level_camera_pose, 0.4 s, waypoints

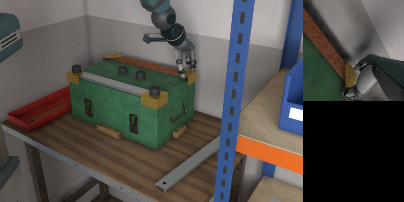R 124 447 1082, 18 97 -17, 56 4 83, 37, tips 15 11 124, 15 83 126, 6 44 66. Base. Camera 634, 0 46 89, 100 1 0
R531612520518597483556504583037t500500500i500500500m500500500 B500500500

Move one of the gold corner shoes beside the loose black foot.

R531604520518597484557503582024t500504500i500494500
